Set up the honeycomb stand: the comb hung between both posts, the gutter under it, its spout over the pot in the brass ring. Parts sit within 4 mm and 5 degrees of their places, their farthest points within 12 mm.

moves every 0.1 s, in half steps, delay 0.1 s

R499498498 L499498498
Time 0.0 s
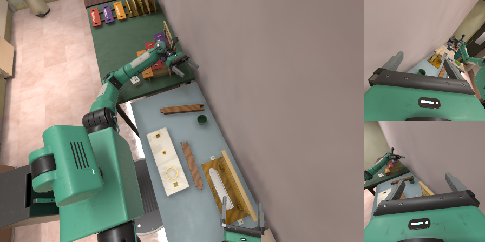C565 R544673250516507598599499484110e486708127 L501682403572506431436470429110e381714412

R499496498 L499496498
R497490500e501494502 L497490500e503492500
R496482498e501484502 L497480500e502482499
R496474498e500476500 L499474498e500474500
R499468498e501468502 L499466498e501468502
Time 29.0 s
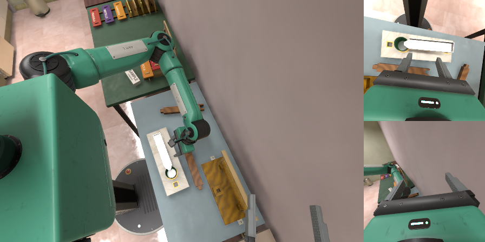C565 R544598249516507598599500484110e486633127 L479701304450586489466492594064e468629391

L516522498499464496500
L517522500499462496500
L514522500502462496500
L516522498502462496500
L516524498499464496500
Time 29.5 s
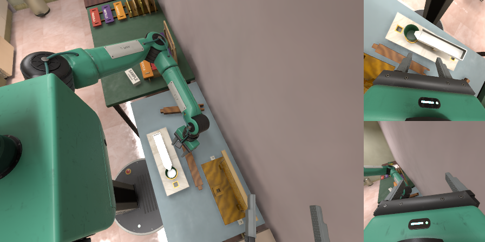C565 R544598249516507598599500484110e486633127 L484707304460588474435492576064e461633395

L514526500499464496500
L516524501502462496500e481508511
L514524500502462496500
L516524498501464494500
L514526500501464494500
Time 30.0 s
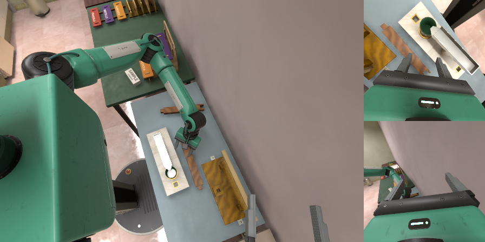C565 R544598249516507598599500484110e486633127 L489714303474589463412494548064e456636398

L513526501502462496500
L512524499501462494500
L512526499501464494500
L512526499499464496500
L510526500500462497500
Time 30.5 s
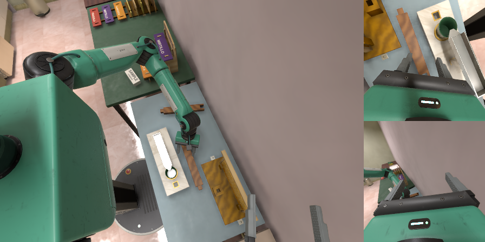C565 R544598249516507598599500484110e486633127 L494722303492590458401498515064e449641399

L509528499502462496500
L509528499501462494500
L507526500501464494500
L504524499502466496500
L503522500502470496500
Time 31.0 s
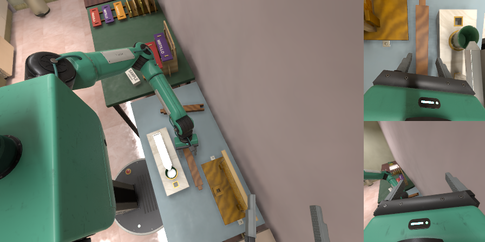C565 R544598249516507598599500484110e486633127 L497729302509590458402501480064e442648398

L503512500500482497500
hold
L497498500500498500500
hold
hold
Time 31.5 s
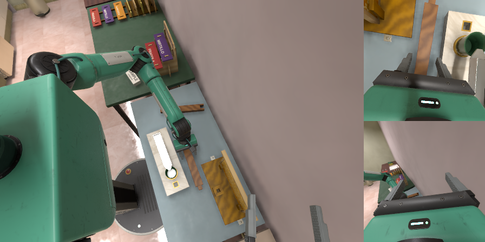C565 R544598249516507598599500484110e486633127 L497732302515590460405502468064e439652397

L500516500
L503534498498500501500
L502538496
L501536494e511510485
L499530496e510508486
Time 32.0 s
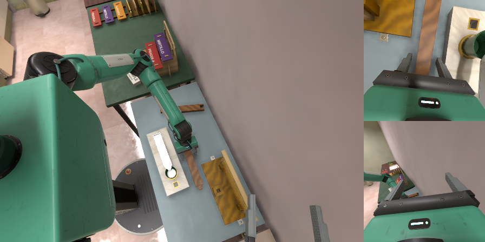C565 R544598249516507598599500484110e486633127 L498739302515590460405501468064e439654395

L499520496
hold
L498502501
hold
hold
L498498501500500500460
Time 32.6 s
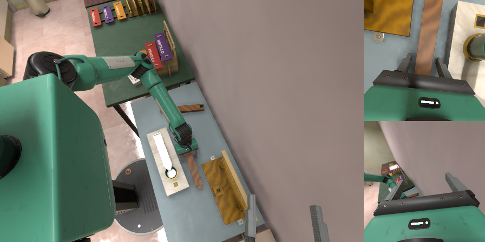C565 R544598249516507598599500484110e486633127 L498743301515590460405501468064e441656392

L497498500500500500460
L496498501500500500460
L497498502500500500460
L498498501500500500490
L498498501500500500490
L498498501500500500490
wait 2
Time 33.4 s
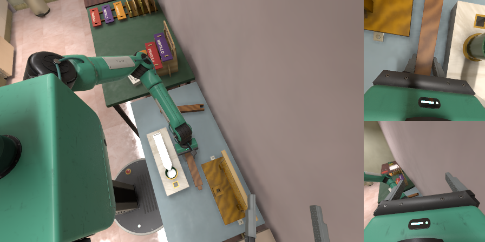C565 R544598249516507598599500484110e486633127 L498743301514590460405501468040e440656393

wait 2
L497472500500498503500
L498452497500496503500
L498462497498498501500
L497484500
hold
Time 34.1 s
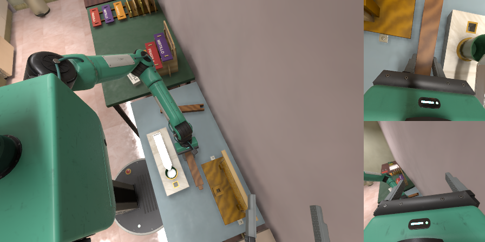C565 R544598249516507598599500484110e486633127 L498736300513591460406499466040e441654394

hold
L497480495494488509500
L495464493491478519500
L494462495490474524500
L493466493490474524500
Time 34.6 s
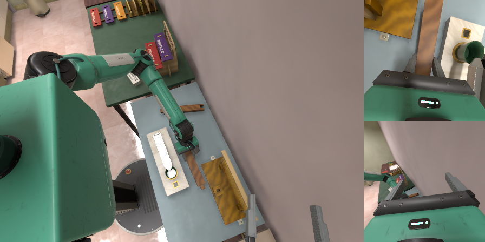C565 R544598249516507598599500484110e486633127 L498733300510590458409491459040e441653395

L494470492490474524500
L495472493490474524500
L495472493490474524500
L494472492490474524500
L496472491489472522500
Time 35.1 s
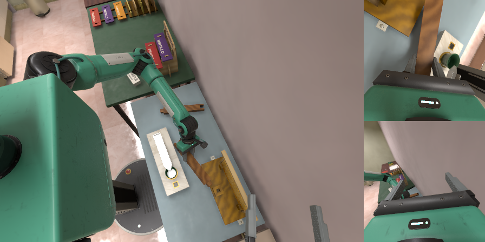C565 R544598249516507598599500484110e486633127 L497725298500588452427467440040e441653395

L494472492489472522500
L494470492488474525500
L496470491488474525500
L496472491490474524500e501498502
L495472489490474524500
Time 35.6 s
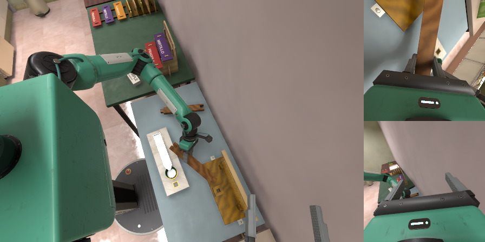C565 R544598249516507598599500484110e486633127 L496717295493582443456446429040e440654395

L496470491490474524500
L496472491490474524500
L495472489490472524500
L496470488489474522500
L497470490489474522500
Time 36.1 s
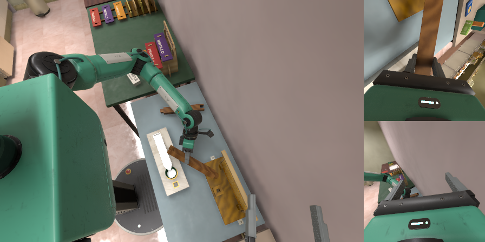C565 R544598249516507598599500484110e486633127 L495710292490574434490433426040e438654396

L497472490490474524500
L497472490490474524500
L496472488490474524500
L496472488490472524500
L497472490491474521500
